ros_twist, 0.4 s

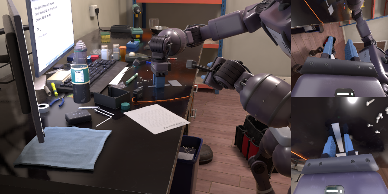R 732 -88 762, 1 0 -100, 26 -97 0, 28. L 561 211 905, 19 -95 -27, -44 -32 83, 35. Camera 742 1308 1247, 3 -93 -37, -100 -3 0

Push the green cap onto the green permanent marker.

right_twist: {linear: {x: 0.000, y: 0.000, z: 0.009}, angular: {x: 0.00, y: 0.00, z: 0.00}}
right_gripper: {position: 0.028}
left_twist: {linear: {x: 0.000, y: 0.000, z: 0.000}, angular: {x: 0.00, y: 0.00, z: 0.00}}
left_gripper: {position: 0.035}
